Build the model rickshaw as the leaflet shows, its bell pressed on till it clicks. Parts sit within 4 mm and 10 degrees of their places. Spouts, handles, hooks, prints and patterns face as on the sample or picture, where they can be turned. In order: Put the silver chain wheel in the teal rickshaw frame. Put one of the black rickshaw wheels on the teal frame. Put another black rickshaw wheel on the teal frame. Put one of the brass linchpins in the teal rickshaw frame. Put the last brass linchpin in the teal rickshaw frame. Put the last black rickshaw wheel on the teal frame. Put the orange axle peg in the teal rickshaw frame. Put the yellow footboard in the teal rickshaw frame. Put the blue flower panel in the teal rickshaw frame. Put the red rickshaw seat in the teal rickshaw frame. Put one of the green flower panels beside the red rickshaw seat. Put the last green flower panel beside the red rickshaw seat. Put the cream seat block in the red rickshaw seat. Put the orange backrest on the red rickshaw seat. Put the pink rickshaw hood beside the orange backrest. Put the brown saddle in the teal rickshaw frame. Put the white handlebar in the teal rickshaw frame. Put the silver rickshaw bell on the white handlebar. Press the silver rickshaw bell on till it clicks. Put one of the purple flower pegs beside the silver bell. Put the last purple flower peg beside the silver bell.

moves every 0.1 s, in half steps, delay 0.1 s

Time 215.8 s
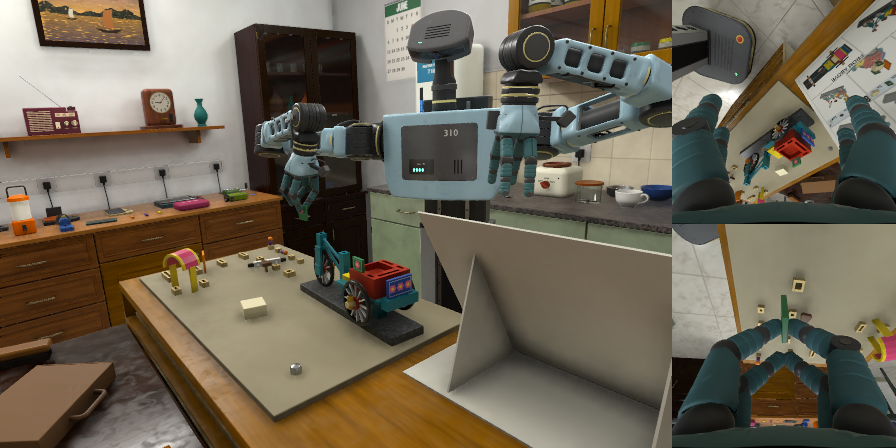C513 R477547521480596518429498430000t519493631i519509631m481506630r481495630e451508576 L577527440492600501482500402111t519566631i519434631m481434631r481566631e654494454

R617506414500508498500e523438349
R608504405500510500500e540436349
R600502397498510500500t500509496i501483491e555434357
R592500388498510500500e565448365
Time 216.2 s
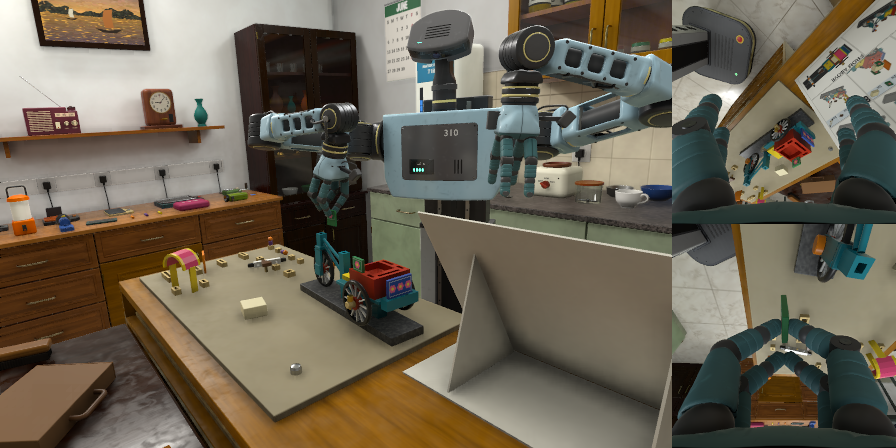C513 R495548507481596519426499433000t519493631i519509631m481506630r481495630e453500552 L577527440492600501482500402111t519566631i519434631m481434631r481566631e654494454

R582500380498508500500e573462373
R573500375498508500500e579480383
R564502369496508501500e583492392
R558502368496508499500e588500399
